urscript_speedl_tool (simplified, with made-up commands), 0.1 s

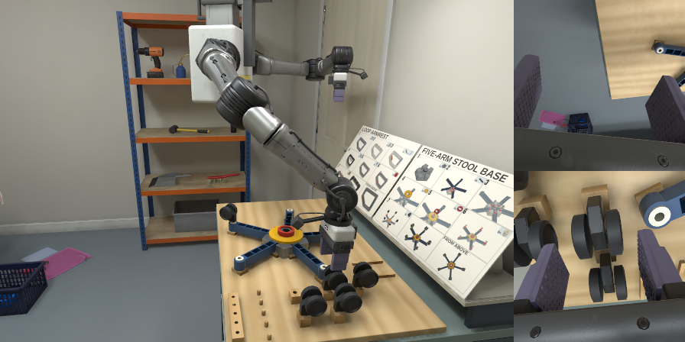R 199 449 718, -4 100 0, -17 -1 99, 63. L 352 94 1403, 0 100 0, -20 0 -98, 94. Base. Camera 1406, 0 29 96, 100 -1 0

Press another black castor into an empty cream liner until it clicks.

right: speedl(in_tool([-0.011, -0.002, 0.045, 0.00, 0.00, 0.00]), a=5)
right: rq_move(85)
left: speedl(in_tool([0.000, 0.000, 0.000, 0.00, 0.00, 0.00]), a=5)
left: rq_move(0)
set_base([0.000, 0.000, 0.00])
